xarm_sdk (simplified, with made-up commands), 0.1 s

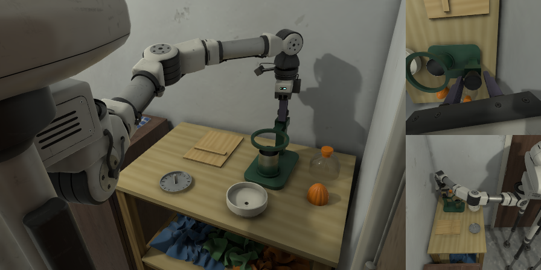R 868 -114 166, 0 -1 -100, 96 27 0, 45. Base. Camera 43 -417 593, 69 53 -50, 58 -81 -7
arm.set_servo_cartesian([867.6, -113.8, 166.5, 179.9, 0.4, 105.8])
arm.set_gripper_position(350)
base.move(0.0, 0.0, 0.0)

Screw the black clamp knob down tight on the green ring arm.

arm.set_servo_cartesian([867.6, -113.8, 166.5, 179.9, 0.4, 134.8])
base.move(-0.1, 0.0, 0.0)
